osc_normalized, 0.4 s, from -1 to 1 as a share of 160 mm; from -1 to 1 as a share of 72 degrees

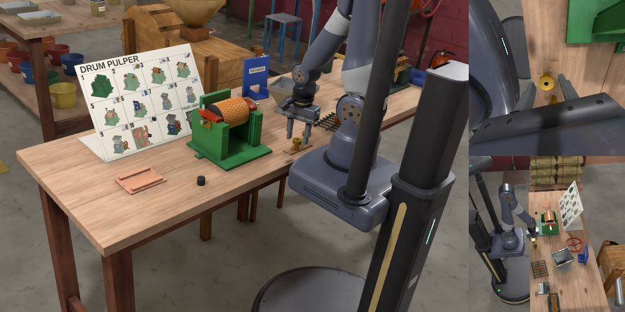R 254 19 52, -1 0 -100, 97 24 -1, 48. Base. Camera -574 1117 775, 61 -60 -51, -68 -74 6

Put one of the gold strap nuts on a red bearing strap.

[-0.002, -0.004, -0.003, 0.000, 0.000, 0.000, 0.85, 0.000, 0.000, 0.000]
